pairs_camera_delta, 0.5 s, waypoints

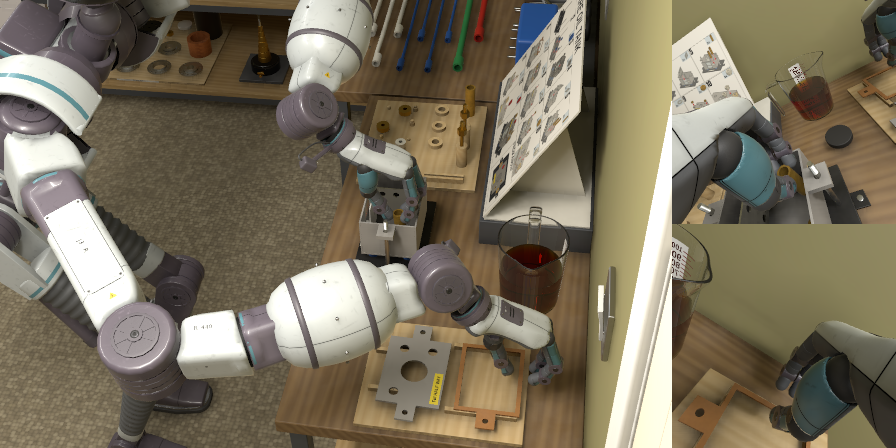R 297 230 1644, 13 72 68, 97 5 -23, 22, tips 22 37 153, 29 79 155, 6 79 155. L 108 -24 1844, 20 74 64, -98 11 18, 10, tips 21 -44 153, 34 -74 155, 9 -73 154. Base. Camera 2238, -7 -71 -70

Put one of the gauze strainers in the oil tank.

R: position x=+0 y=+0 z=+0 grip=+1 thumb thumb_x=+0 thumb_y=+0 thumb_z=+0 index index_x=+0 index_y=+0 index_z=+0 middle middle_x=+0 middle_y=+0 middle_z=+0 | L: position x=+2 y=+7 z=+6 grip=-10 thumb thumb_x=+2 thumb_y=-15 thumb_z=-5 index index_x=-2 index_y=+10 index_z=-3 middle middle_x=+0 middle_y=+6 middle_z=-3 | base forward=+0 left=+0 turn_left=+0.0
